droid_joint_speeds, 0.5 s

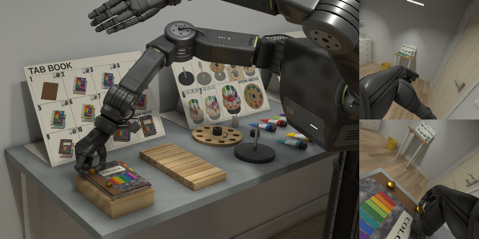R joints 98 29 -120 80 -102 34 -141, 643 -118 61, 0 0 -100, 92 40 -1, 8, tips 14 25 90, 15 54 91, 5 36 60, -8 33 54, -18 32 49. L joints 135 25 -105 89 -110 69 -38, 627 47 490, 66 -54 -53, -63 -77 0, 81, tips 13 10 103, 18 -89 104, 3 -90 105, -11 -90 102, -24 -88 86. Torso joints 707. Base. Camera 791 1031 643, -29 -89 -35, -95 30 4

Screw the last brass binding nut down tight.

[0.09, -0.12, -0.13, 0.09, -0.48, 0.27, 1.10, 1.00, 0.005, 0.028, -0.021, 0.007, -0.031, -0.019, 0.000, 0.000, -0.007, 0.000, 0.000, -0.006, 0.002, 0.000, -0.004, 0.00, 0.00, 0.00, 0.00, 0.00, 0.00, 0.00, 0.00, 0.000, 0.000, 0.000, 0.000, 0.000, 0.000, 0.000, 0.000, 0.000, 0.000, 0.000, 0.000, 0.000, 0.000, 0.000, 0.002, 0.000, 0.000, 0.000]
